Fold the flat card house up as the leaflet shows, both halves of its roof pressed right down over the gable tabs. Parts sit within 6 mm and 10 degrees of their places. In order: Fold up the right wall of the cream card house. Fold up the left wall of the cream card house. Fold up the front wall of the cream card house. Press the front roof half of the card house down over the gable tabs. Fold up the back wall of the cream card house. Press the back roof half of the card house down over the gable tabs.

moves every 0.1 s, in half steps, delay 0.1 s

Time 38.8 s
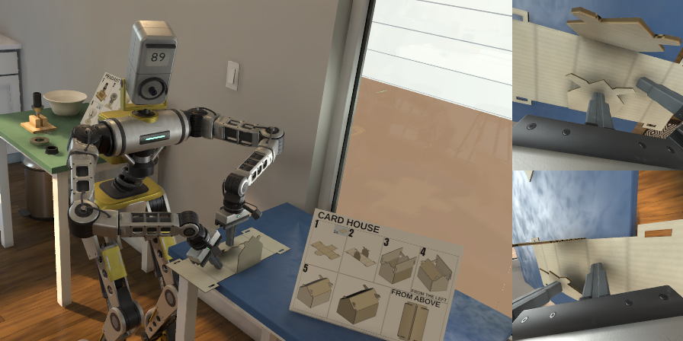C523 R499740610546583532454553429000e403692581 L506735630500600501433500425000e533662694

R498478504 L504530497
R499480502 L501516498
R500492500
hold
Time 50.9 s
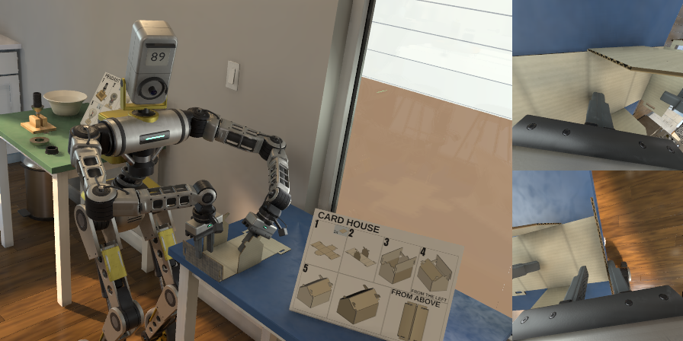C523 R486729608507599507432510427031e414677580 L515740636450584478431446451000e537677718

R490502488
hold
R497498496
R498490499
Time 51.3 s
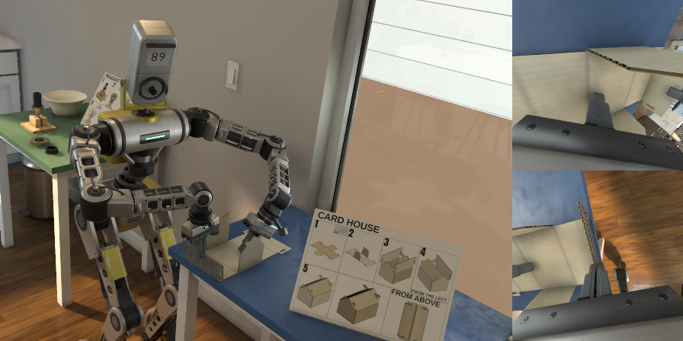C523 R484729606507599508432511428002e412677579 L516740636450584478431446451000e537677718

R500478500
R506464505496500503500
R512452513
R520448522496500503500
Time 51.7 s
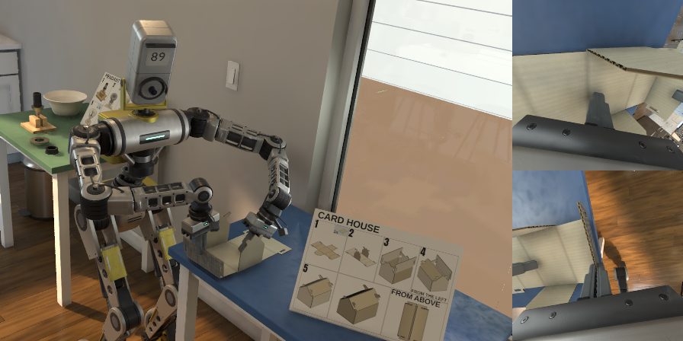C523 R484725606506600507432509428002e412675579 L515740636450584478431446451000e537677718

R529448531497498501500
R540454540499498502500
R545464548500498500500
R545478548497500501500
